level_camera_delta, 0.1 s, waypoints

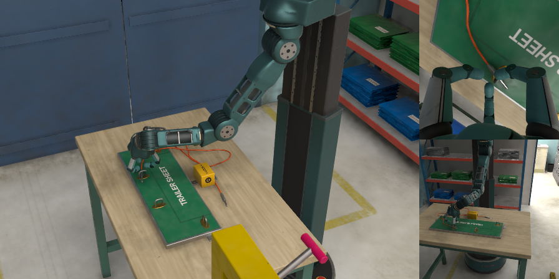R -259 1271 1708, -11 96 27, 43 28 -86, 22, tips 0 -19 137, 17 10 136, -17 10 136. Base. Camera 2148, 0 56 83, 100 0 0

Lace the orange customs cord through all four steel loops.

R504497482492476493501t500500500i500500500m500499500 B500500500
